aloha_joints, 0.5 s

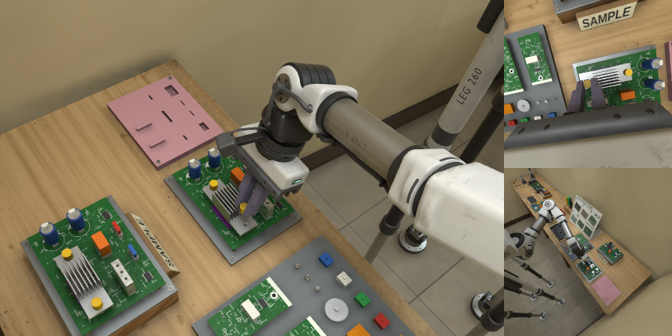R joints -27 109 98 132 101 76 -106, 597 -226 83, 34 -3 -94, -4 -100 1, 12. Torso joints 600. Base. Camera 902 83 758, -42 -42 -80, -77 64 7
[-0.468, 1.895, 1.706, 2.302, 1.765, 1.323, -1.844, 0.11, 0.600, 0.000, 0.000, 0.000]

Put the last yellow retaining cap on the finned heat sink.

[-0.476, 1.872, 1.755, 2.316, 1.818, 1.307, -1.858, 0.00, 0.600, 0.000, 0.000, 0.000]
